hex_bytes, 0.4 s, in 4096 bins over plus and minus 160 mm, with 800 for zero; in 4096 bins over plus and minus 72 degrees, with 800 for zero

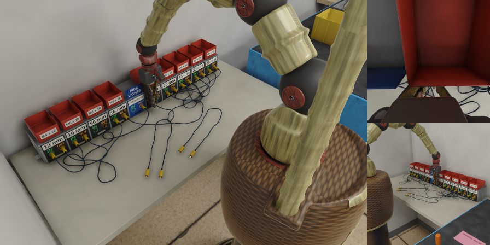R -151 830 1053, 1 100 -1, 72 0 69, 11. Base. Camera 883, -1 68 74, 100 2 0

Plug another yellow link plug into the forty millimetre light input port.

7B58018318017EB800CDA800800800
